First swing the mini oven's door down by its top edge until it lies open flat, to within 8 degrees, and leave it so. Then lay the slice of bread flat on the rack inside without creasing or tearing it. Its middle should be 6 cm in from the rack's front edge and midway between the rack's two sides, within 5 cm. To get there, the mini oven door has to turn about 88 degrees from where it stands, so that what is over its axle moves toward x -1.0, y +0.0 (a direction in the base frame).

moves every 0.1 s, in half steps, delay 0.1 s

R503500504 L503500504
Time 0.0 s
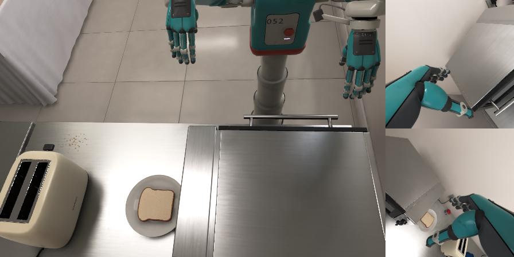C560 R486598349500600500490500400064t510492581i514569582m503570583r492570580l481569568e477601402 L556615335500600500510500600063t510508581i514431582m503430583r492430580l481431568e594608381

R503506504 L503506504e493514493
R503520504e503520495 L501520504e487540486
R501536504e501536496 L501536504e482564481
R501548504e499546496 L500546502e482574481
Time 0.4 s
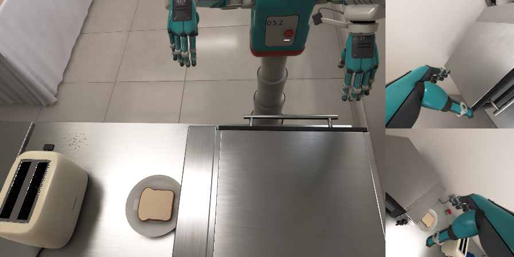C560 R486601349500600500490500400064t510492581i514569582m503570583r492570580l481569568e477603402 L556618335500600500510500600063t510508581i514431582m503430583r492430580l481431568e594612380

R503550504e497550496 L502550502e483574483
R503544504e501546494 L503544504e483568487
R503532506e509536494 L503532506e478556490
R503516506e510520496 Le478536492
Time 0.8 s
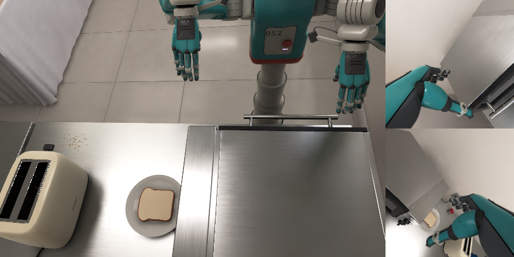C560 R486611349500600500490500400064t510492581i514569582m503570583r492570580l481569568e476613402 L556628335500600500510500600063t510508581i514431582m503430583r492430580l481431568e591627376

R503502506 L501502506
hold
hold
hold
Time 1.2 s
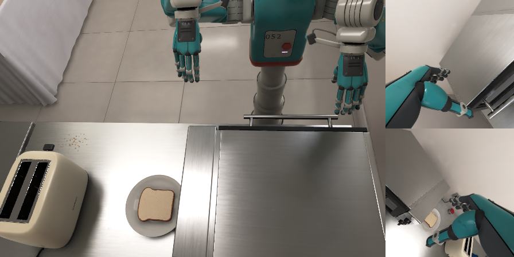C560 R486611350500600500490500400064t510492581i514569582m503570583r492570580l481569568e476615402 L556629335500600500510500600063t510508581i514431582m503430583r492430580l481431568e588631375

L500518514485502507500t500496501i500503501m500505500r500505500l500503502
L499536527472506513500t500488501i500512501m500512500r500512500l500509504e555552499
L498544533466508514500m500512500r500512500l500509504e570550508
L498546533466508514500t500489500i500510500m500512500r500512500l500510503e563548511
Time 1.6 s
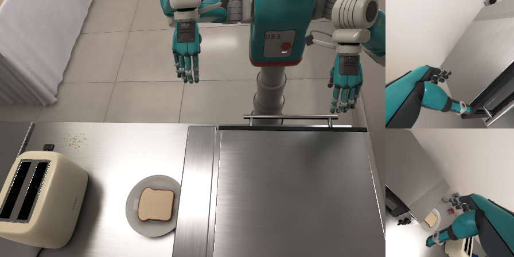C560 R486612349500600500490500400064t510492581i514569582m503570583r492570580l481569568e476615402 L555634338494599487512514598053t510501583i514438584m503438583r492437580l481437570e594637375

L495546531466508514500t500492499i500508499m500505500r500505500l500508501e549554514
L495546529466508514500t500497500i500502500m500505500r500505500
L493548530466508514500t500496500i500504500m500503500r500503500
L495548527466508516500t500491499i500503499m500504499
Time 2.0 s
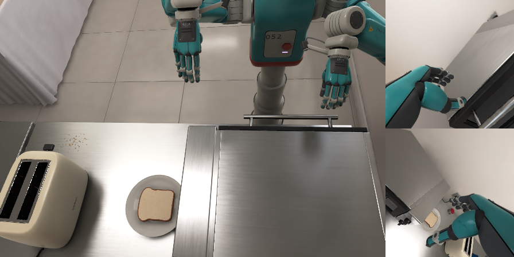C560 R486612350500600500490500400064t510492581i514569582m503570583r492570580l481569568e477615402 L554645344482590460514542589036t510492582i514446583m503447583r492447580l481446572e607650379

L494548525466508516500t500498500i500502500m500501500
L494548523464508514500t501488498i500507499m500504499
L493550519464506514500t500503500i500499500m500500501
L495550515466506516500i500499500
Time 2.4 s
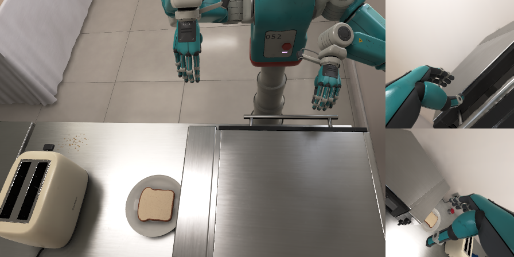C560 R486611350500600500490500400064t510492581i514569582m503570583r492570580l481569568e477615402 L552655347470574440513565575023t511483581i514452582m503450582r492448580l481446572e614663386

L495550509466506516500
L496550503464506514500
L497548494464506514500
L498546486466506512500
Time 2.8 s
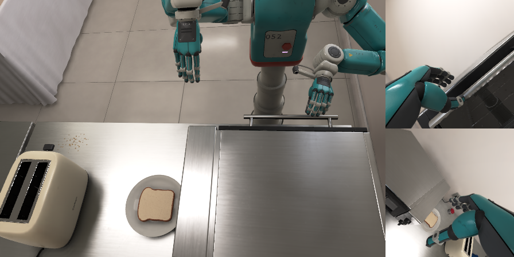C560 R486612350500600500490500400064t510492581i514569582m503570583r492570580l481569568e477615402 L551664348461557427509581558031t510489582i514448583m503449583r492448580l481446572e617672393

L499536480475506508500
L499526480487504504500
L500512488
L499502496498500500500
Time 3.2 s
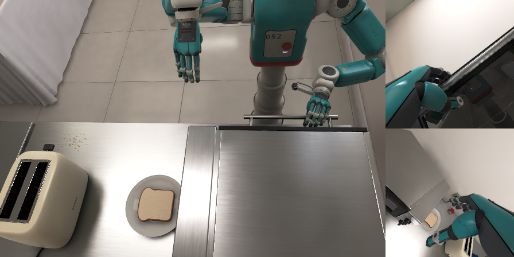C560 R486612349500600500490500400064t510492581i514569582m503570583r492570580l481569568e477615401 L550672343455543422506589546031t510490582i514448583m503449583r492448580l481446572e616679399

hold
hold
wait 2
L503496504
hold
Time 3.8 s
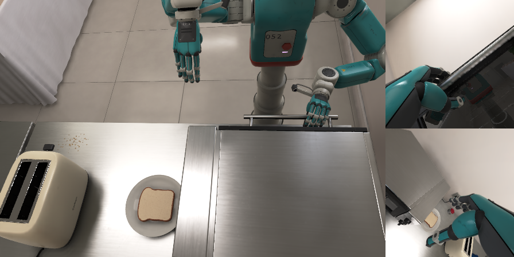C560 R486612350500600500490500400064t510492581i514569582m503570583r492570580l481569568e477615402 L550671343455543422506589545031t510490582i514448583m503449583r492448580l481446572e616679399

hold
L501498504
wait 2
Lt500495500i500505500m500506499r500505500l500505500
hold
Li500505500m500506499r500505500l501505500
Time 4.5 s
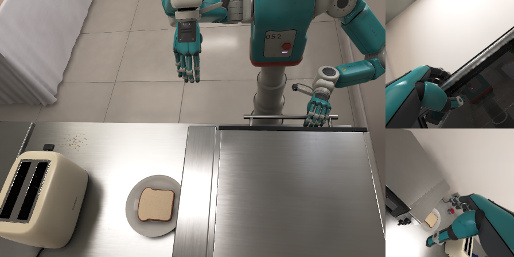C560 R486612350500600500490500400064t510492581i514569582m503570583r492570580l481569568e477615402 L550671343455543421506589545027t510488582i514450583m503451583r492450580l481449572e616679399

Lt500496500i500505500m500505500r500505500l501505500
Lt500497500i500505500m500504500r500505500l500505500
Lt500496500i500505500m500504500r500505500l500505500
Lt500496500i500505500m500505500r500505500l500505500
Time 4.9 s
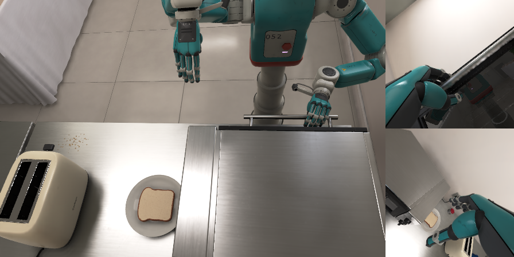C560 R486612350500600500490500400064t510492581i514569582m503570583r492570580l481569568e477615402 L550671343455543421506589545015t510483582i514457583m503458582r492457580l482456572e616679399

Lt500496500i500505500r500505500l500505500
Lt500496500i500505500m500504500r500505500l500505500
Lt500496500i500506500m500505500r500506500l500505500
Lt500496500i500506500m500505500r500506500l500505500
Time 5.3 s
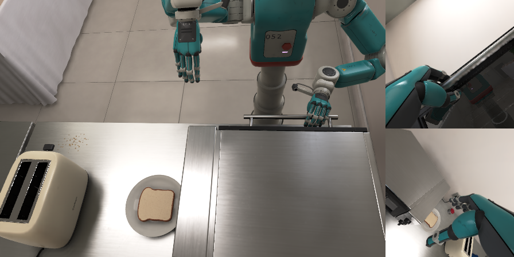C560 R486612350500600500490500400064t510492581i514569582m503570583r492570580l481569568e477615402 L550671343455543421506589545005t510478582i514463583m503463583r492463581l482462572e616679399

Lt500496500i500505499m500505500r500505500l500505500
Lt500496500i500503499
Lt500496500i500502499
Lt500496500
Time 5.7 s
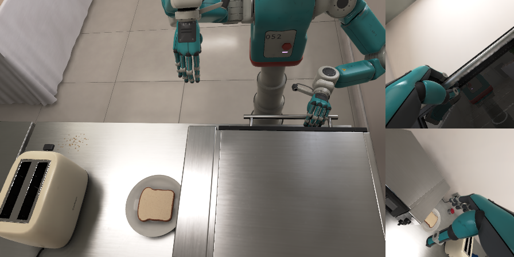C560 R486612349500600500490500400064t510492581i514569582m503570583r492570580l481569568e477615402 L550671343455543421506589545000t510474582i514466583m503467583r492467581l481466572e616679399

Lt500496498i500503499m500501499r500504500l501504500
Lt501489495i499508497m500503498
Lt502481489i498512494m500506497
Lt503478486i498515492m501506496
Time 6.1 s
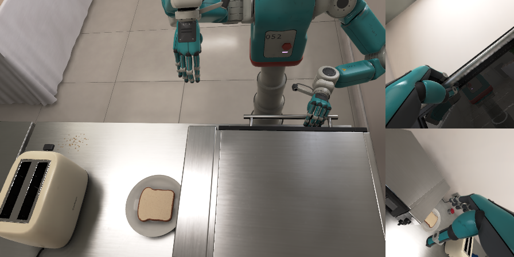C560 R486612349500600500490500400064t510492581i514569582m503570583r492570580l481569568e477615402 L550671343455543422506589545000t510470581i515467583m502469582r492471581l481469573e616679399

L502500512498500500500t504480488l502503499
L502504526496500501500t504483490i497512494
L506510546494500503500l503504498
L510518567494500503500i498513493
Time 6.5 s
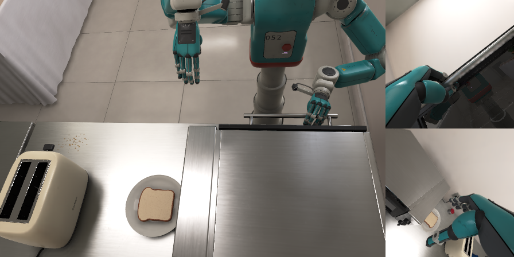C560 R486612349500600500490500400064t510492581i514569582m503570583r492570580l481569568e477615402 L550672345455542421507590544000t510468579i515468582m504469581r492471581l481469573e617679400

L511526573492498501500l501502499
L511534575490498502500l498500500
L511542575490500504500l496499501
L513548573490500504500
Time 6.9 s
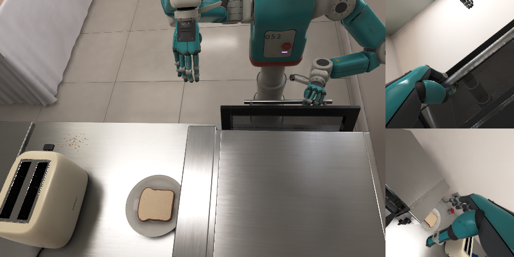C560 R486612350500600500490500400064t510492581i514569582m503570583r492570580l481569568e477615402 L552679362455536418505592538000t510468580i514469582m504469581r492471581l483470572e620683413

L512554569490500502500
L511560565490500502500l500503499e501504530
L512566559490500502500t503482489l502503499
L511570553490500502500
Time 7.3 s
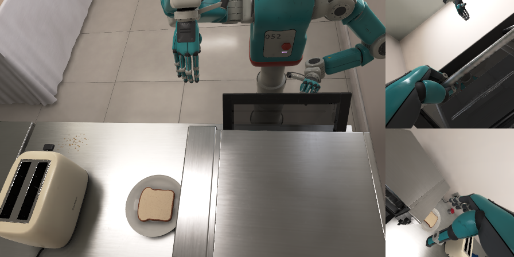C560 R486612350500600500490500400064t510492581i514569582m503570583r492570580l481569568e477615402 L554690374455531416504595532000t510468580i514469582m504469581r492471581l482469572e621684420

L509574549490500502500
L509578541490500502500
L508580535490500502500
L507582529492500501500
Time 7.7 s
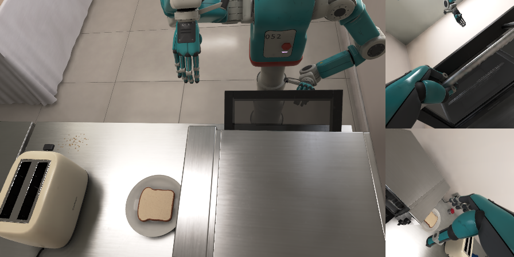C560 R486612349500600500490500400064t510492581i514569582m503570583r492570580l481569568e477615402 L555706383455524414503597525000t510468580i514469582m504469581r492471581l484470572e617688424

L506578521492502501500
L507574515492500501500
L506566509492500501500
L505556505494500501500l498501500
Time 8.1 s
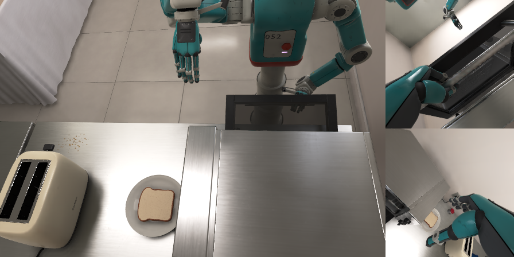C560 R486612349500600500490500400064t510492581i514569582m503570583r492570580l481569568e476615402 L555724386454518413503598518000t510469580i514469582m504469581r492471581l484470572e605696425

L505546503496500503500
L504536501
L504522501498500500500i499511495l500503499
Li499510495
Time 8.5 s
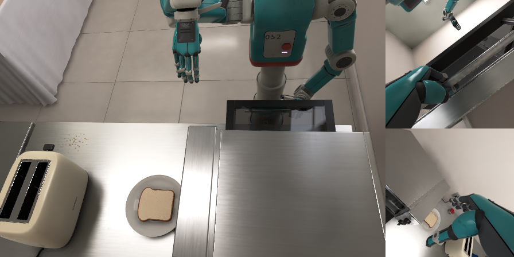C560 R486612349500600500490500400064t510492581i514569582m503570583r492570580l481569568e476615402 L555731386454516413503599516000t510469580i514470581m504469581r492471581l483468573e597699425

L505502503i499511494l501503498
Li499514492
Li499513493l500502499
R492508501498502500500 L507500503t502490495i499507497m499503499l498500501
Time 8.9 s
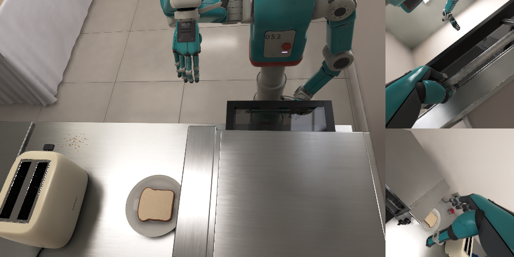C560 R486612350500600500490500400064t510492581i514569582m503570583r492570580l481569568e476615402 L555732386454515413503599516000t509469580i514469582m504469581r492471581l486471571e595700425

R471518495496506499500 L507504503t500501500i500499500m500501500l498499501
R445532489493510497500 L510504512t500502500i500498500m501498500r500498500l499499500
R430544484493512495500 L519500529t500503500i500496500m501495500r500495500l501499499
R421552479491514495500 L533500547t500510501i500488500m501489501r500487500l500491499
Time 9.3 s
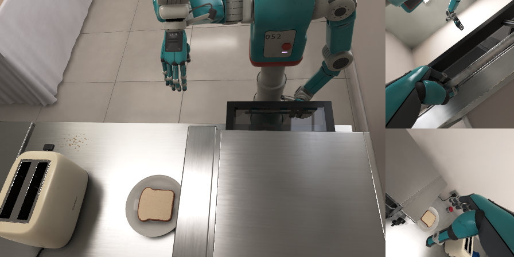C560 R475618346502600496484497401064t510492581i514569582m503570583r492570580l481569568e470620403 L556732387453516413503599516000t510474581i513465583m505468581r492470581l483465574e595700426

R421558479489516496500 L548500565t499513501i500488501m500487502r500484500l500485498
R424562481489516498500 L562500575t500513500i501492499m498491499r500487500l500487496
R427566478489516496500 L565500568t500506500i501496499m498495499r501495498l500492497
R430570470491516495500 L557500549t501501500i501499499r500497499l499498499
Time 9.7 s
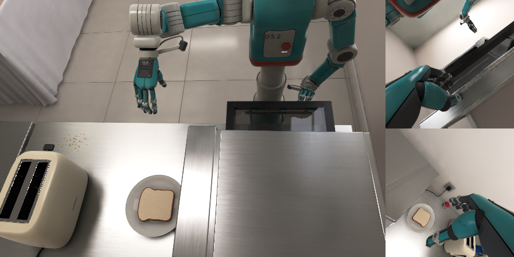C560 R460629342504599489474491404064t510492581i514569582m503570583r492570580l481569568e465627405 L566732400453515413503599516022t509486582i513454583m504455583r492454581l483451571e599698431

R437570466493514495500 L549500534m499499500r500499500l499501501
R446564471493510497500 L537500524l499502501
R458558479 L520500513r500501500
R469548485
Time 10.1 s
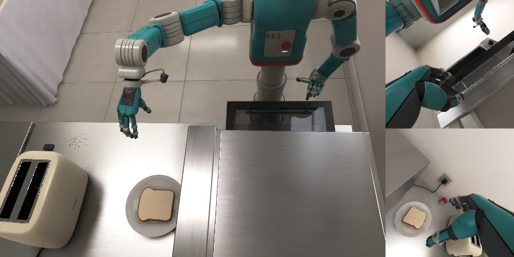C560 R447644335506599484465487407064t510492581i514569582m503570583r492570580l481569568e463634404 L574732407454515413503599516023t510486582i514453582m503453582r492452581l482451572e602697435

R482536489
R488528492e507490495
R494516499500502500500e502484502
hold
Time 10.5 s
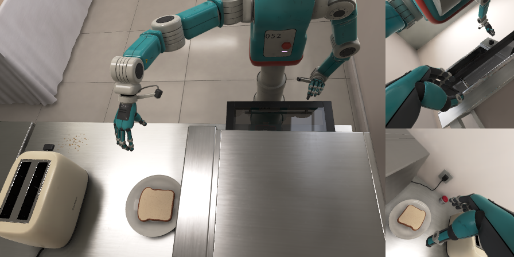C560 R442652332506598484465487407064t510492581i514569582m503570583r492570580l481569568e464635403 L575733407454515413503599516022t510486582i514453582m503453582r492453580l482452572e602697435

R503500504
hold
hold
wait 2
L502502502
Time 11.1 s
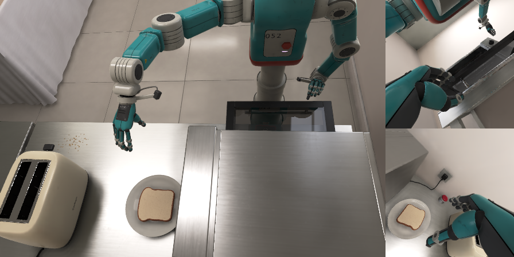C560 R442652332506598484464487407064t510492581i514569582m503570583r492570580l481569568e464635403 L575732407454515412503599516022t510486582i514453582m503453582r492453580l482452572e602697435

hold
hold
hold
R503500504 L502504502
R503508504e502510498 L502510502e500510502
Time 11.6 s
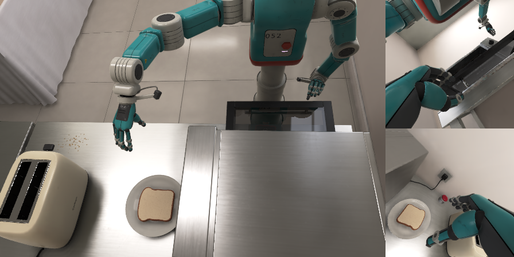C560 R442652332506598484464487407064t510492581i514569582m503570583r492570580l481569568e464635403 L575733407454515413503599516022t510486582i514453582m503453582r492453580l482452572e601697435

R503522504e501522496 L502520502e504520501
R504530501e501532496 L502530502e506532499
R504536501e502536498 L502540502e498540498
R502544502e498542498 L502550502e484548501
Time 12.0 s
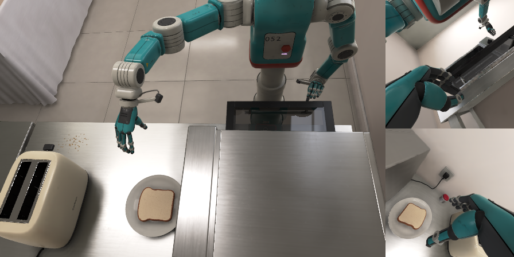C560 R442657332506599484465487407064t510492581i514569582m503570583r492570580l481569568e463641403 L575738407454515412503599516022t510486582i514453582m503453582r492453580l482452572e601704435

R501552504e496548501 L502554502e473552507
R503548504e498548498 L500548502e484546503
R503542504e499546496 L500544502e496542501
R502540502e501544494 L502542502e502542498
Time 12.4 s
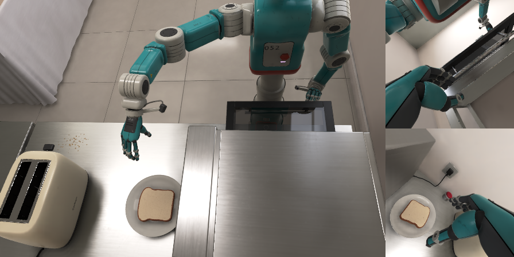C560 R442668332506598484464487407064t510492581i514569582m503570583r492570580l481569568e462651403 L575749407454515412503599516022t510486582i514453582m503453582r492453580l482452572e597714436

R502540502e501546494 L502544502e500542498
R505542503e499548496 L502544502e498544500
R503544504e498548498 L502544502e496544501
R503540504e499546496 L502542502e502542498
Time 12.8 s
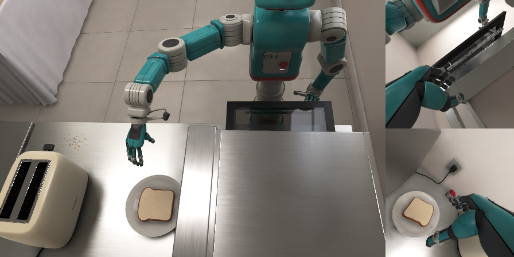C560 R442677332506599484465487407064t510492581i514569582m503570583r492570580l481569568e462661403 L575758407454515413503599516022t510486582i514453582m503453582r492453580l482452572e597723436

R505540503500498500500e499546496 L500542502e502542498
R505542503e499546496 L502544502e498544498
R503540504e499546496 L502544502e498544500
R503540504e499548496 L502542502e502542498
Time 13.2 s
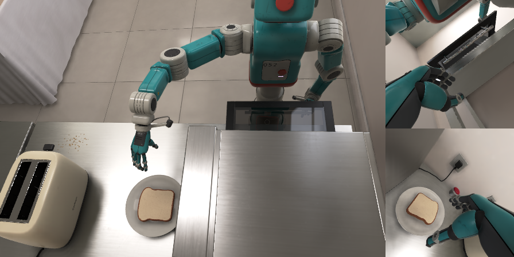C560 R442686332506599484465487407064t510492581i514569582m503570583r492570580l481569568e461670403 L575767407454515413502599516022t510486582i514453582m503453582r492453580l482452572e597732436

R503540504e499546496 L500542502e504542497
R502540502e499546496 L502542502e504542497
R502542502e497548496 L502544502e496544499
R505542503e497550496 L502544502e496544499
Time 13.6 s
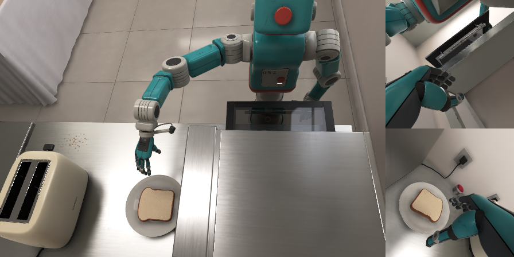C560 R442695332506599484465487407064t510492581i514569582m503570583r492570580l481569568e460681403 L575776407454515413503599516022t510486582i514453582m503453582r492453580l482452572e597741436

R503542504e497550496 L500544502e498544498
R503536504e499548496 L502540502e509542494
R503528504e501544494 L502532500e527536493
R505518503e501532494 L502522500e523524494
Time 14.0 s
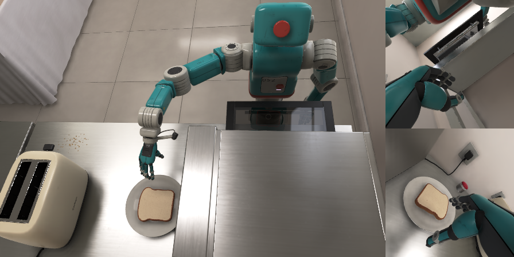C560 R442703332506599484465487407064t510492581i514569582m503570583r492570580l481569568e459688403 L575784407454515413502599516022t510486582i514453582m503453582r492453580l482452572e597748435

Re501516496 Le510512498
hold
hold
hold
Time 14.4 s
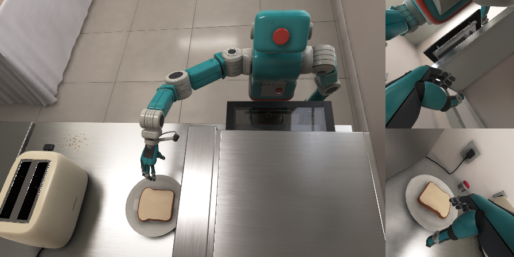C560 R442705332506598484465487407064t510492581i514569582m503570583r492570580l481569568e459692402 L575787407454515412503599516022t510486582i514453582m503453582r492453580l482452572e600751435

hold
R502520489
R500542478
R500554474500498502500
